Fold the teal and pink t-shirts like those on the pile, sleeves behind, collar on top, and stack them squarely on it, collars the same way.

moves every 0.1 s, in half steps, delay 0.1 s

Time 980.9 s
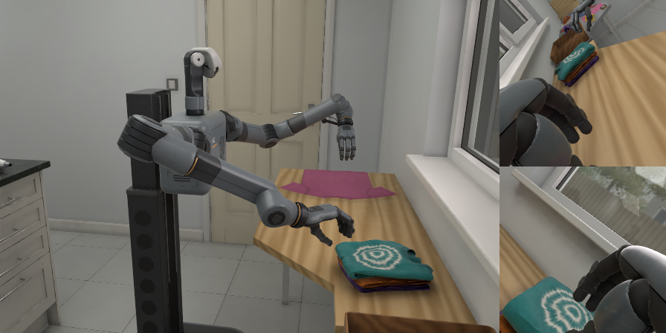C515 R558614516550585518580447528032t517523624i526571624m506571624r485571621e440542488 L598597682499599483504517598035t516479623i526427625m506427624r485427621e520584715

R502484500
R502486500499500504500e503486504
R501490504e507484505
R499496506
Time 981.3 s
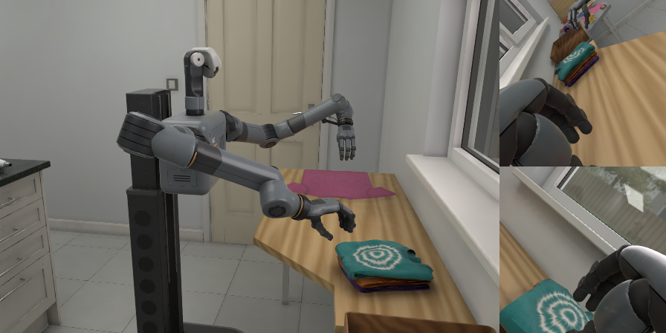C515 R558611516547586517581450529032t517523624i526571624m506571624r485571621e439540488 L598597682499599483504517598035t516479623i526427625m506427624r485427621e520584715

R501496504500498500500
hold
hold
R500500502
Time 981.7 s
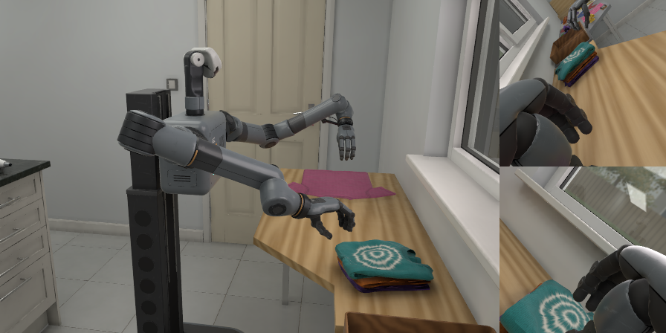C515 R558610517547587518581450530032t517523624i526571624m506571624r485571621e439539489 L598597682499599483504517598035t516479623i526427625m506427624r485427621e520584715

R501498508502498502500
R502498522505492507500
R501498538506486513500
R501498555509482519500
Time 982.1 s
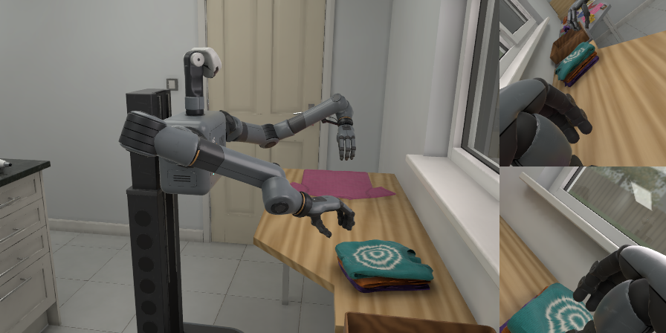C515 R558610521542588522582453532032t517523624i526571624m506571624r485571621e440540488 L598597682499599483504517598035t516479623i526427625m506427624r485427621e520584715

R499498563510480525500
R494498568507480531500
R489496567502482536500
R489496563497488541500
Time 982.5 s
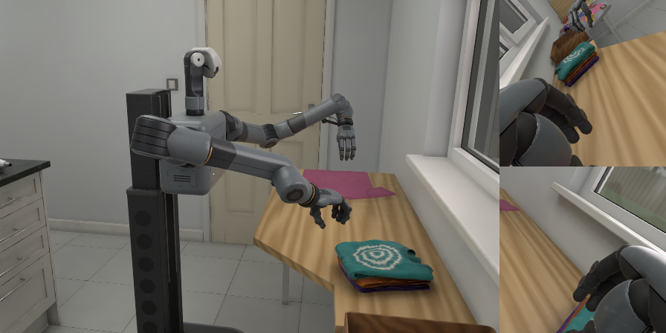C515 R556610535520593531585468542032t517523624i526571624m506571624r485571621e446541487 L598597682499599483504517598035t516479623i526427625m506427624r485427621e520584715

R489492555491494544500e547520492
R493488542485504541500
R497486527480514538500
R505474517475524531500
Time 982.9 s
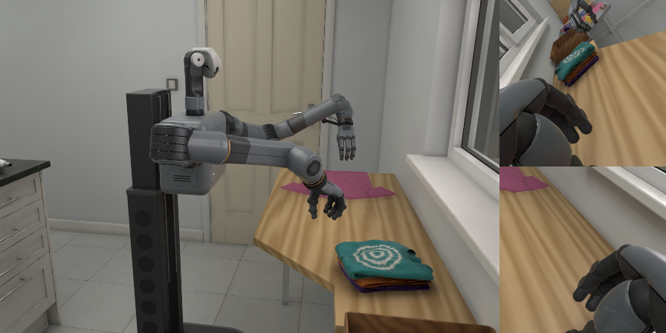C515 R553608545489597523590500544032t517523624i526571624m506571624r485571621e456545485 L598597682499599483504517598035t516479623i526427625m506427624r485427621e520584715

R514466510471534521500e551518501
R523458502469542511500e551524501 L500500500
R526450496472550503500e547518504
R529442493477552494500e543516505
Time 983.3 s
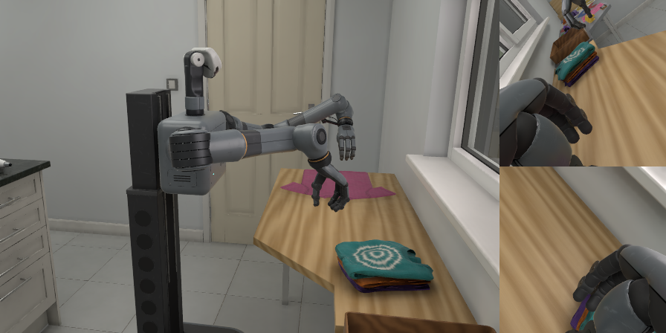C515 R557600546479598507597519516032t517523624i526571624m506571624r485571621e467548486 L598597682499599483504517598035t516479623i526427625m506427624r485427621e520584715

R527440491482552487500e540512507
R525440492487550482500e536510508
R521442492490544479500e532510509
R515448493493538481500e528508507
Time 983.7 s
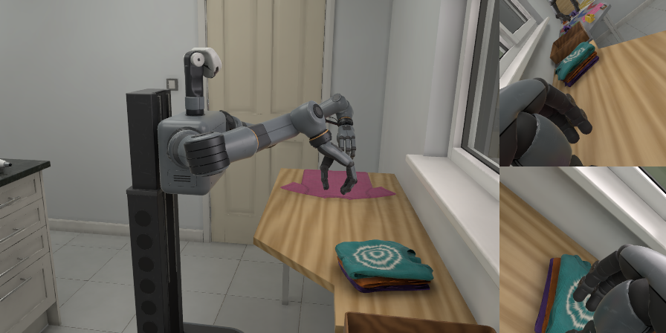C515 R563587545491600500597508477032t517523624i526571624m506571624r485571621e476551487 L598597682499599483504517598035t516479623i526427625m506427624r485427621e520584715

R511458494497530482500e521510506
R508470497498520488500
R504486499499512494500 L498500500
R502494500
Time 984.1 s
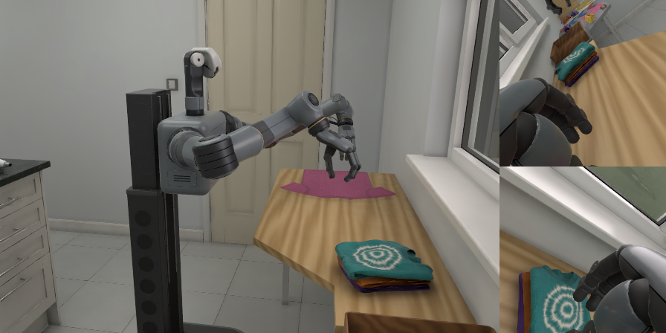C515 R566579543502600499590497457032t517523624i526571624m506571624r485571621e481553489 L598597682499599483504517598035t516479623i526427625m506427624r485427621e520584715

hold
hold
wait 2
L494498491500490500500
L489498482502480500500t501499500r500501500
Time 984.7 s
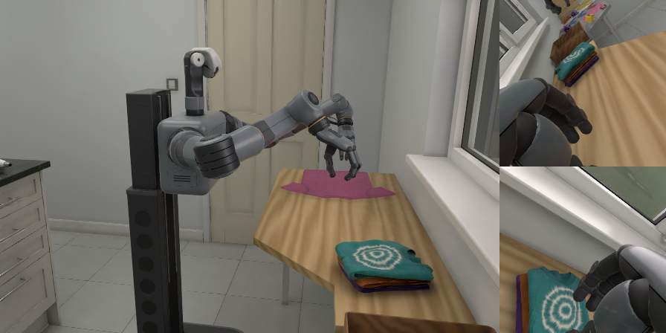C515 R566579543503600498590497456032t517523624i526571624m506571624r485571621e481552489 L598597682499599483504517598035t516479623i526427625m506427624r485427621e520584715

L486498478502476500500i500501500m500501500
L485496474502474502500i500499500m500499500
L483496471502472502500t500495500i500502500m500501500
R500500498 L482498469502470500500t500499500m500502500r500501500
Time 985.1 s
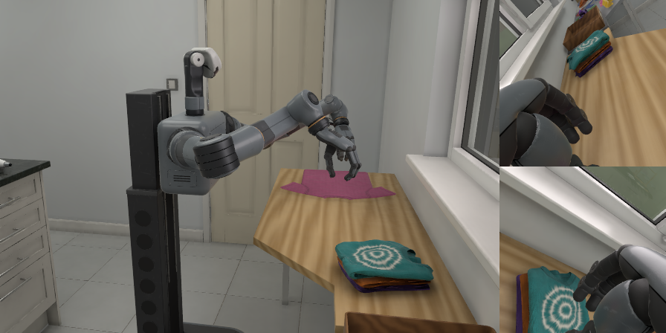C515 R566579543503600498590497456032t517523624i526571624m506571624r485571621e481552489 L595597678502599485487515598034t517479623i526428625m506427624r485428621e514587719

L482498467502470502500t500495499i500503500
L479496463502468502500t500501500i500501500r500501500
L479498459504468501500
L478498457504466501500r500501500
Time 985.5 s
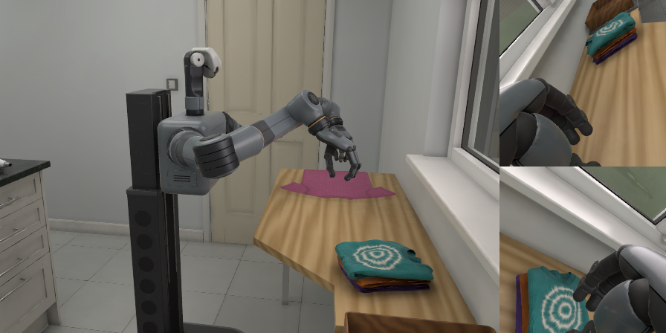C515 R566579543503600498590497456032t517523624i526571624m506571624r485571621e481552489 L592596670504599488464513592029t517475623i526430625m506429624r485429621e507589724

L478498457502466502500m500501500
L476500455503466504500m500500501
L476500453503464504500t500496500i500502500m500501500e492484510
L475498451503464504500t500499500i500501500
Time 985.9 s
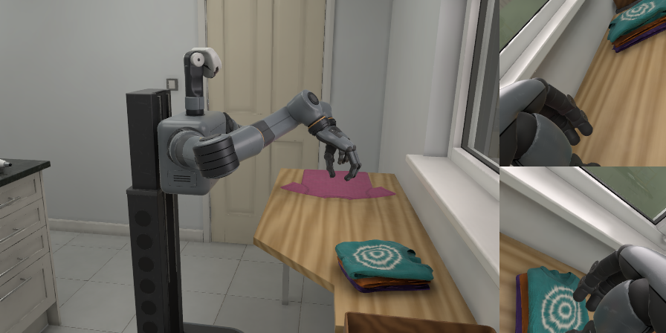C515 R566579543503600498590497456032t517523624i526571624m506571624r485571621e481552489 L587596660505600492441509580030t517477623i526430625m506430625r485430621e502588726

L475498450503466504500
L475500450503468504500r500501500
L477502449503468504500
L477500451503468504500
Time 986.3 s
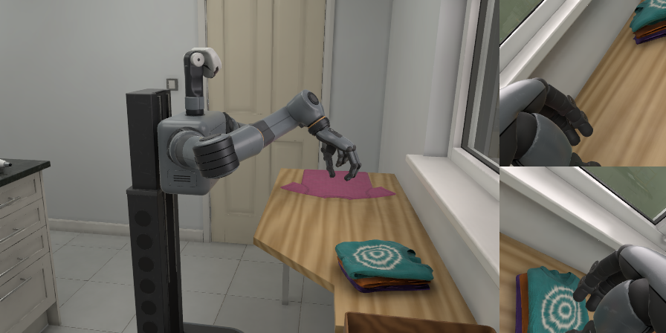C515 R566579543503600498590497456032t517523624i526571624m506571624r485571621e481552489 L582596650505600496422506562028t517475623i526431624m506430624r485430621e503585727

L477500451501470504500
L478502453501470504500
L478502455501472504500m500501500
L480500457501474504500
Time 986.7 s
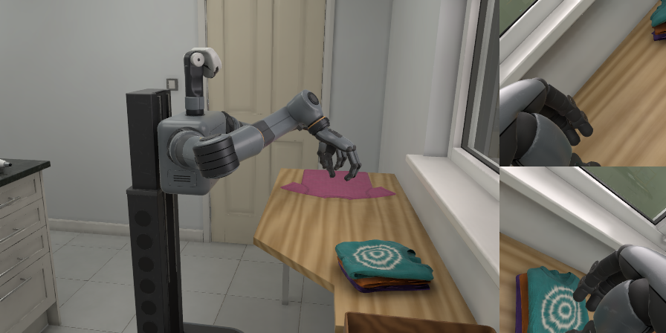C515 R566579543503600498590497456032t517523624i526571624m506571624r485571621e481552489 L577597639503600498409503542028t517476623i526431625m506430624r485431621e510584723

R500500502 L481502459501478504500
R500500500 L481502461502480502500
R500500500 L484502466502480502500
L487502470500484502500
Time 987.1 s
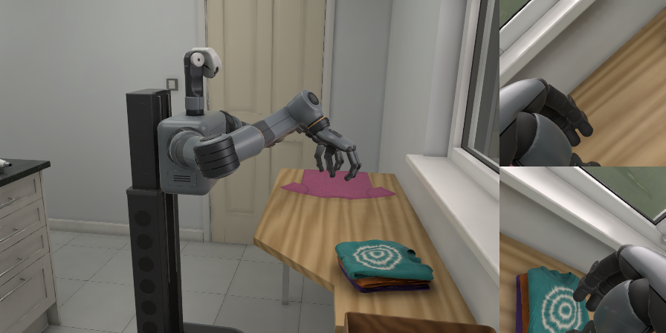C515 R566579543503600498590497456032t517523624i526571624m506571624r485571621e481552489 L573597630501600500403501525028t517476623i526431625m506431624r485431621e519585716

L491500481500490502500
hold
hold
hold
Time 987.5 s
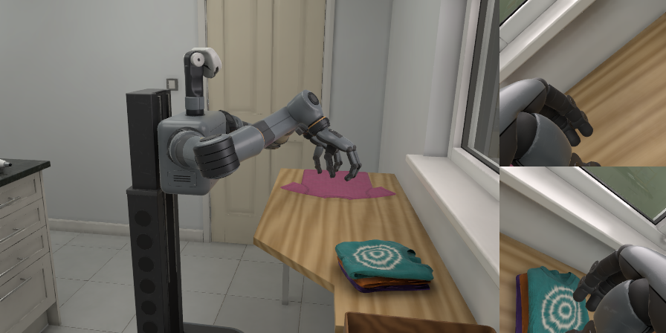C515 R566579543503600499590497456032t517523624i526571624m506571624r485571621e481552489 L571597626500600500401500516028t517476623i526431625m506431624r485431621e524586711

R500496500 L500496502
R500484500e500486500 L500486500e498484502
R500468500e498468500 L500470500e498466502
R498456500e500458500 L500454500e500458500
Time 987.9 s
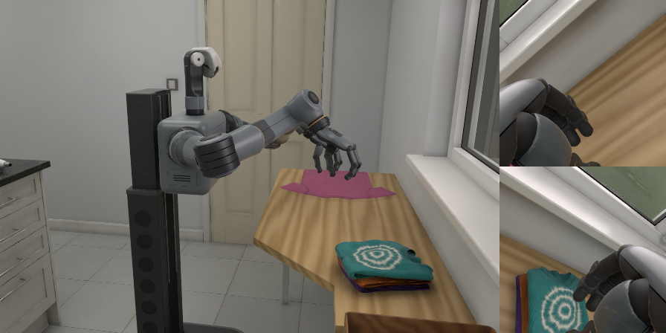C515 R566577543503600499590497456032t517523624i526571624m506571624r485571621e481551489 L572596626500600500401500517028t517476623i526431625m506431624r485431621e524585711

R498448498e500456500 L498446500e504454497
R498452498e500458500 L500452498e502456500
R500456500e500456500 L500456498e500458500
R500458502e500456500 L500458500e500458500
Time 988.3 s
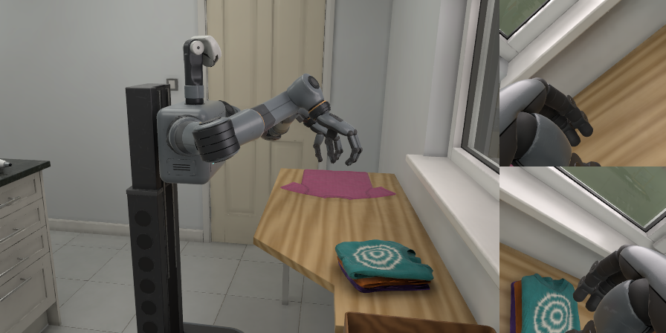C515 R566566543503600498590497456032t517523624i526571624m506571624r485571621e481542489 L571585626500600500401500517028t517476623i526431625m506431624r485431621e524575711

R500460500e500458500 L500460500e498460502
R500464500e498460498 L500464500e498460502
R500472500e498464498 L500474500e494464503
L500488500
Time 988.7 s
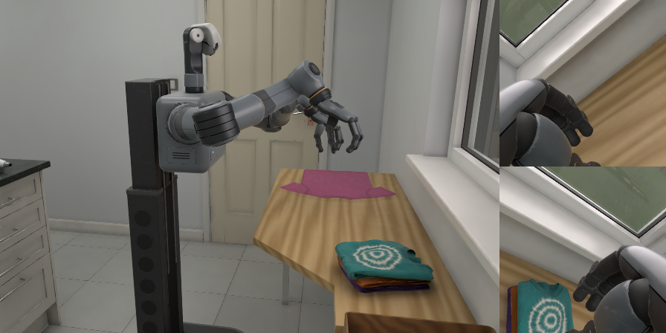C515 R566558543503600499590497457032t517523624i526571624m506571624r485571621e481532489 L572576626500600500401500517028t517476623i526431625m506431624r485431621e524565711

hold
hold
hold
hold
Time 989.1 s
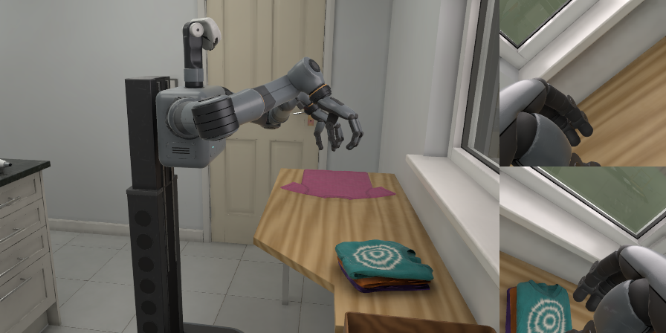C515 R566556543503600499590497456032t517523624i526571624m506571624r485571621e481530489 L572575626500600500401500517028t517476623i526431625m506431624r485431621e523563711

L498498502
B499500504
B498500513
R500498502 B496500524
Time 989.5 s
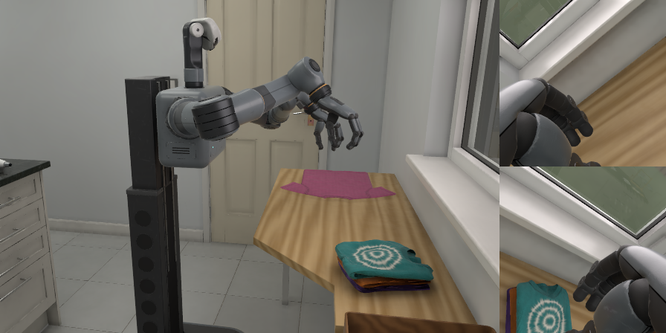C515 R566556543503600499590497457032t517523624i526571624m506571624r485571621e481530489 L571575626500600500401500516028t517476623i526431625m506431624r485431621e523563711

B494500534
R499498506 L499500504 B493500543
B492500550
B490499557
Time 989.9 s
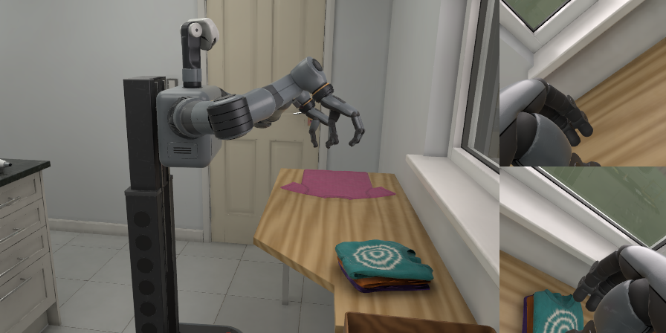C515 R570556556503600499594497465032t517523624i526571624m506571624r485571621e491530494 L567575639500600500400500507028t517476623i526431625m506431624r485431621e511563719

R500500502 B489499563
L498498502 B489499568
B488499572
B487499575
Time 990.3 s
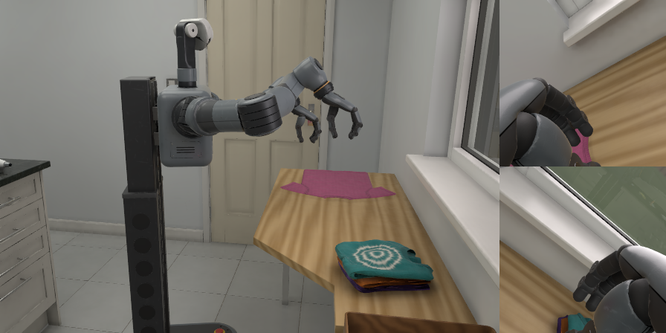C515 R574556582503600499599497484032t517523624i526571624m506571624r485571621e509530506 L556575663500600500401500488028t517476623i526431625m506431624r485431621e485563731

B487499578
B487499579
B486499580
L498500500 B486499578
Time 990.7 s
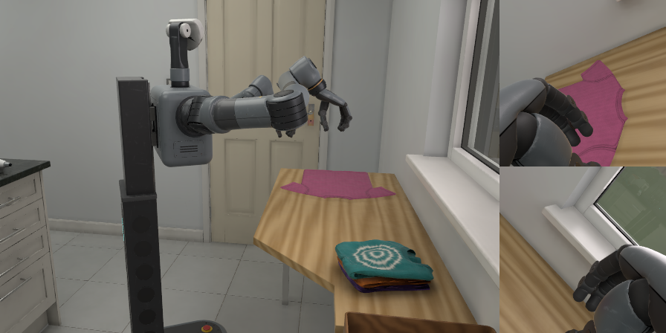C515 R572556615503600500600497508032t517523624i526571624m506571624r485571621e526530525 L535575689500600500406500465028t517476623i526431625m506431624r485431621e450563738

B487499576
B488499572
B489499568
B490499563
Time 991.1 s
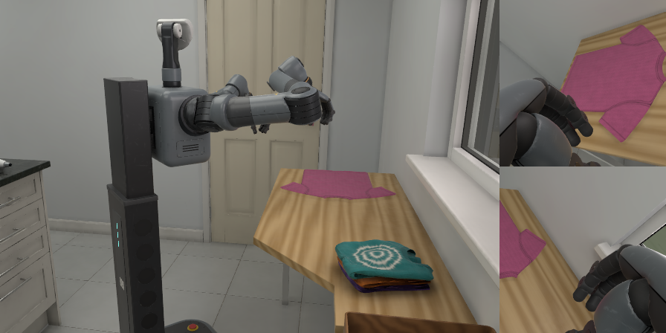C515 R561556645503600501595497531032t517523624i526571624m506571624r485571621e539530548 L508575709500600500417500444028t517476623i526431625m506431624r485431621e415563737

L502500498 B491499556
B492499549
R502500498 B493499540
B495499532
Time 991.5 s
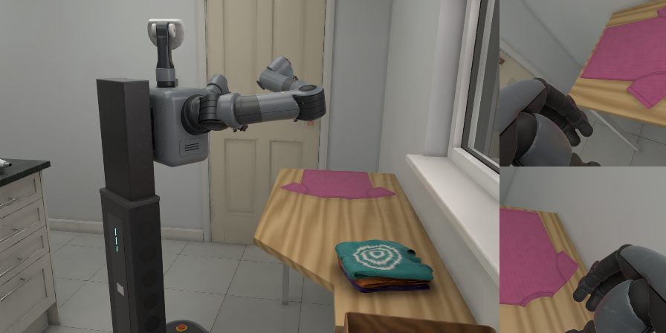C515 R550556667503600501588497547032t517523624i526571624m506571624r485571621e545530566 L486575720500600500428500430028t517476623i526431625m506431624r485431621e389563731

L504498497 B496499522
R502500498 B498499513
R504500497
L502500500
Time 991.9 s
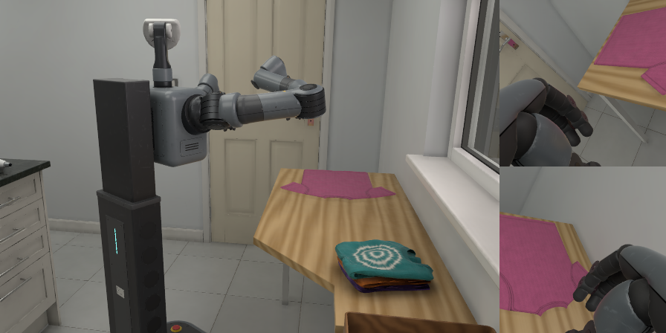C515 R544556674503600501585497553032t517523624i526571624m506571624r485571621e546530574 L477575723500600500434500425028t517476623i526431625m506431624r485431621e379563727

hold
hold
hold
B501500502
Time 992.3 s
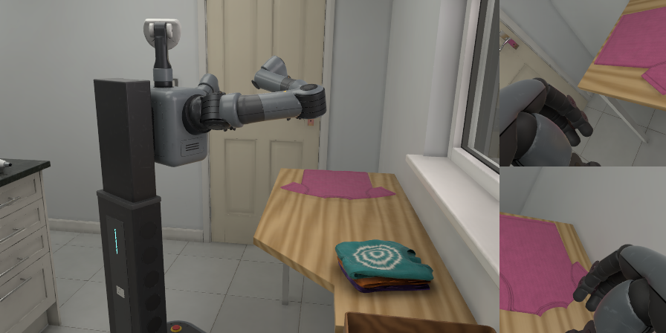C515 R545556674503600502585497553032t517523624i526571624m506571624r485571621e546530574 L477575723500600500434500425028t517476623i526431625m506431624r485431621e380563727

B506500509
B514500523
R503502506 B523501541
R502504510 L501504508 B532502557
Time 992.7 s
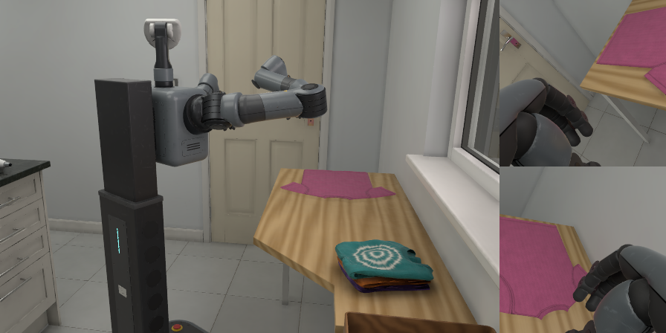C515 R545556678503600502584496555032t517523624i526571624m506571624r485571621e548530578 L477574725500600501435501424028t517476623i526431625m506431624r485431621e379563728

L498504511 B538503567
R497502509 B543503573
B545504577
R498498500 B547504579
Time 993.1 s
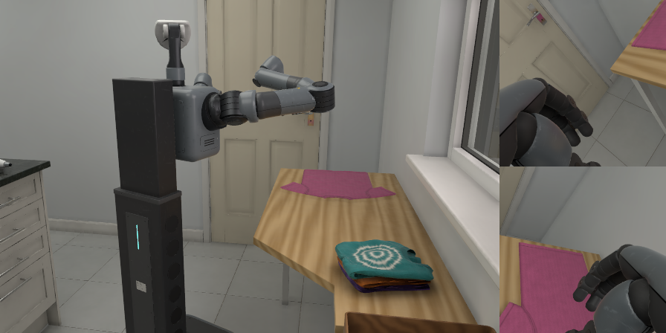C515 R540556713502600502573497569032t517523624i526571624m506571624r485571621e561530614 L464575747500600500450500414028t517476623i526431625m506431624r485431621e368563732

B546505577
B543504571
B539504562
B533503550
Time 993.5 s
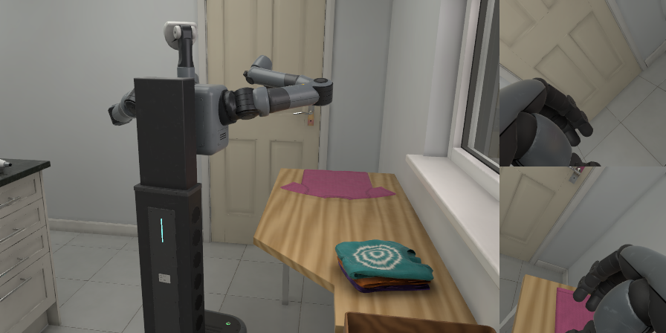C515 R524557754502600502555497584032t517523624i526571624m506571624r485571621e567530663 L443575770500600500471500404028t517476623i526431625m506431624r485431621e352563732

R501496492 B525503538
B516502523
R503498491 L503496493 B508502509
R505498493 L505496493 B505502500
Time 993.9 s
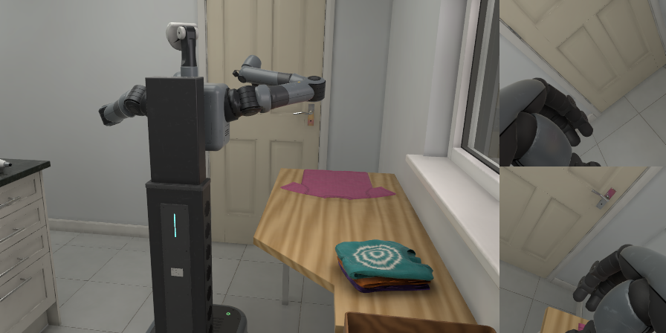C515 R511556775502600502544497590032t517523624i526571624m506571624r485571621e566530690 L429575781500600500483500401028t517476623i526431625m506431624r485431621e344563732

B509502499
L502500500 B517502499
B525502499
B533501496
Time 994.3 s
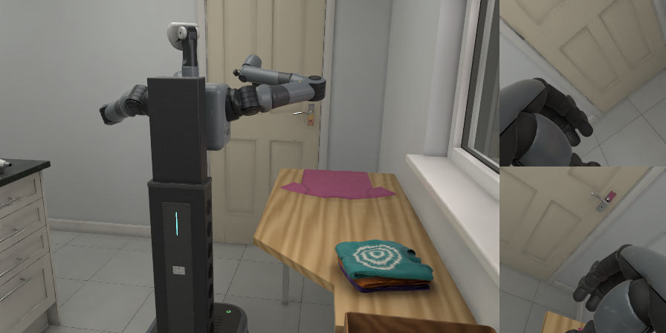C515 R512556778501600503543496590032t517523624i526571624m506571624r485571621e566530695 L429574783500600501484501401028t517476623i526431625m506431624r485431621e344563736

B540501494
B546501493
R502500500 B552501493
B557500493
